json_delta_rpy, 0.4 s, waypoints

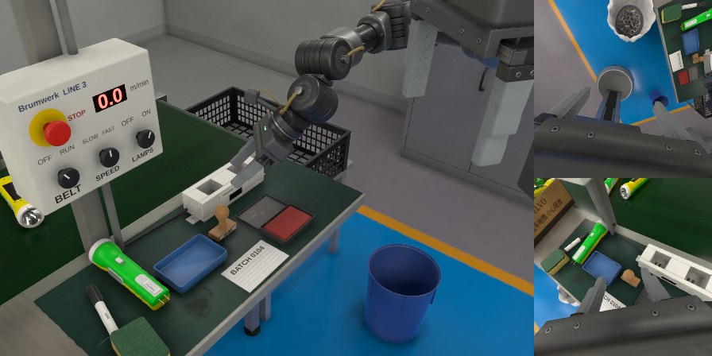R 495 -488 168, 68 -10 -73, -17 -99 -2, 62. L 386 -26 528, 0 0 -100, 0 -100 0, 110. Camera 626 302 731, -19 -79 -59, -97 23 0

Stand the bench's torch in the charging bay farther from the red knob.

{"right": {"position": {"x": 86.0, "y": 42.4, "z": -43.9}, "rotation": {"roll": 0.7, "pitch": 1.8, "yaw": -17.2}}, "left": {"position": {"x": 0.2, "y": 0.2, "z": -0.1}}}
